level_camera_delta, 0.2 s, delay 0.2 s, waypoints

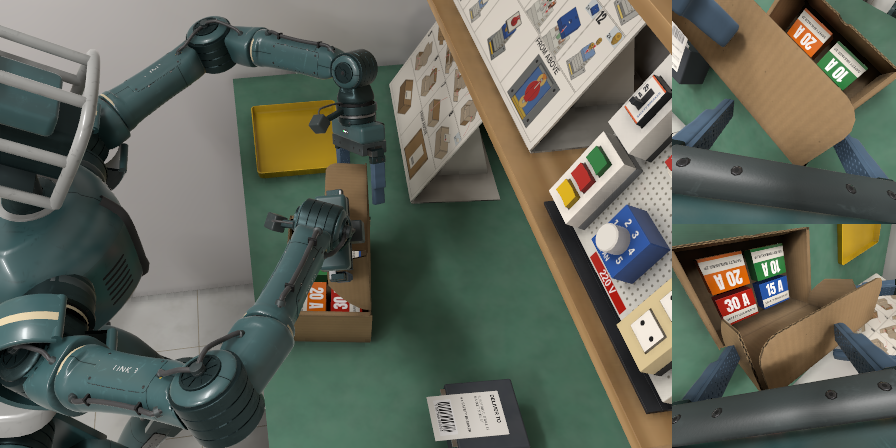R 15 911 839, 16 79 59, -6 -59 81, 110. L 47 919 971, 7 90 -44, -45 42 79, 110. Base. Camera 1946, 0 72 69, 100 0 0

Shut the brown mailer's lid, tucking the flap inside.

R477505505500500500486 L486504504500500500486 B500500500
